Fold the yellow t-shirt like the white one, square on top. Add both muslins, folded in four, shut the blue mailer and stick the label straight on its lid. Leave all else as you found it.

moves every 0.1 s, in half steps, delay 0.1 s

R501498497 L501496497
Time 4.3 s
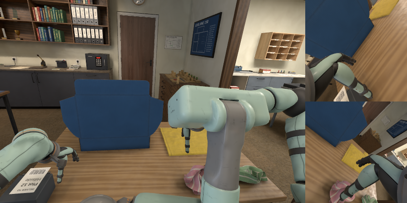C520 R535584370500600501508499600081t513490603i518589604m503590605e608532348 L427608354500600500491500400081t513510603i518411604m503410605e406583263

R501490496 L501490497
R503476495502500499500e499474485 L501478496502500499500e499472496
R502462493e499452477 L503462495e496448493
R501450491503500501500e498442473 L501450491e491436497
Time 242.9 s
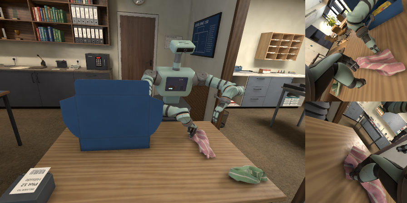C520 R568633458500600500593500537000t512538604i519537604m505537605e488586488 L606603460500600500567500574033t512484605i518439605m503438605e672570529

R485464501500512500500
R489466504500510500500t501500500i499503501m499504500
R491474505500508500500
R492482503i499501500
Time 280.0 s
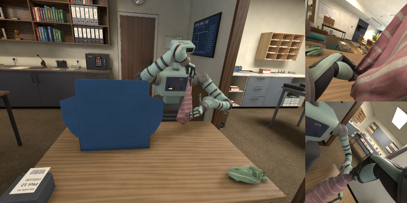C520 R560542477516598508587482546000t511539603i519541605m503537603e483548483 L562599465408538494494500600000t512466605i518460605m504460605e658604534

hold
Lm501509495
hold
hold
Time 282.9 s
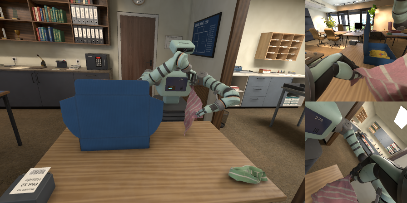C520 R565553484515599508587483547000t511539603i519541605m503537603e484557482 L570588445451574547572504569000t511464605i518460605m503460606e642571505

R514514516 L518474490482524485500
R514514516500498500500 L516474491482522485500
R516514516 L516474491482522485500
R516514516 L516474491482524485500
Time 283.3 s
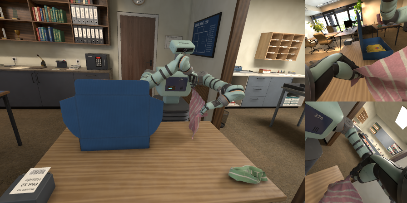C520 R569556487515599508586483548000t511539603i519541605m503537603e486559482 L575584442469585543584503555000t511464605i518461605m503460606e636563501

R513514515500498500500 L518474492482524485500
R515512514 L518476498480518490500
R520512515500498500500 L520478504480514496500
R524512515 L523480507479512501500
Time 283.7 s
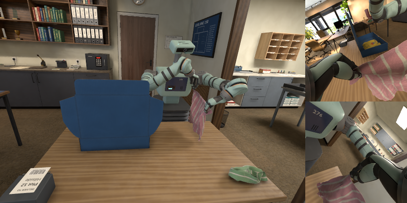C520 R572560490515599508585483549000t511539603i519541605m503537603e488562482 L579579439482592534591502540000t511463605i518460605m503460606e631557499

R524512515498498501500 L524480509479512501500
R521512514498498501500 L524480509481512500500
R520512515500498500500 L521478508481512500500
R519512513501498502500 L519480506481512500500
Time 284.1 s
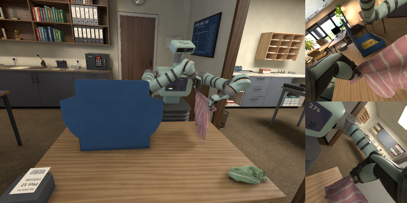C520 R577563492514599508585484551000t511539603i519541605m503537603e492563482 L585575440485596521595508531000t511463605i518460605m503460606e637556501

R520512515499496503500 L521480506479512501500
R520512515 L521480508479512501500
R521512514e524516503 L521480508481512500500
R520512515500498500500 L521480508481512500500e510508505
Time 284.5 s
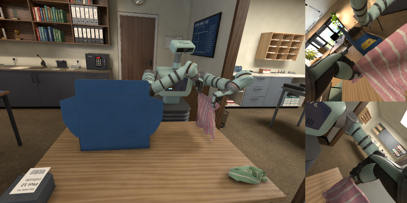C520 R582567495512599508584485552000t511539603i519541605m503537603e497565482 L590572441486599507597512521000t511463605i518460605m503460606e642557503

R517512513 L519482506481510500500
R509506510 L510488505489506499500
R502500506500500500500
L498496501
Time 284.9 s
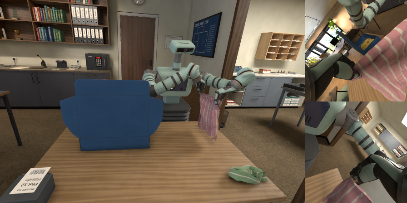C520 R586569497512599508583486553000t511539603i518541605m503537603e500567483 L593569441486599497598514513000t511463605i518460605m503460606e645558505

R497498503
R497498503500500500500
hold
hold
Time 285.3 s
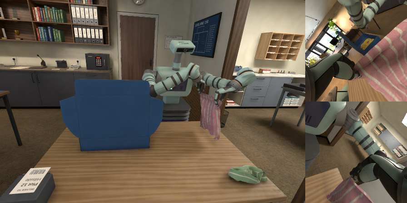C520 R585569496512599507583486553000t511539603i518541605m503537603e501567483 L593569441486599498598514513000t511463605i518460605m503460606e645558505

hold
hold
hold
hold
